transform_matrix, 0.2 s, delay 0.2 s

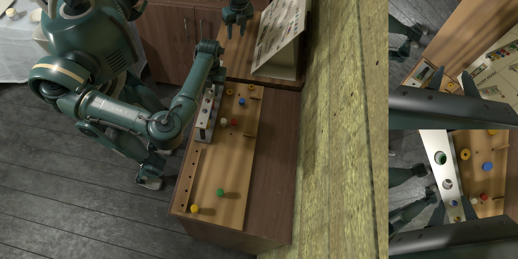R 406 27 137, 0 0 -100, 100 -1 0, 38. L 455 299 181, 0 0 -100, 87 50 0, 42. Base. Camera 543 -554 917, -18 46 -87, 97 24 -7
right matrix: 0.009 1.000 0.003 0.406 1.000 -0.009 0.002 0.027 0.002 0.003 -1.000 0.137; gripper: 0.038
left matrix: -0.496 0.868 0.000 0.455 0.868 0.496 0.002 0.299 0.002 0.001 -1.000 0.181; gripper: 0.042
base: 0.000 0.000 0.000

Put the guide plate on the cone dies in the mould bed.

right matrix: 0.009 1.000 -0.005 0.408 1.000 -0.009 -0.008 0.027 -0.008 -0.005 -1.000 0.130; gripper: 0.000
left matrix: -0.497 0.868 0.000 0.455 0.868 0.497 0.004 0.298 0.003 0.002 -1.000 0.181
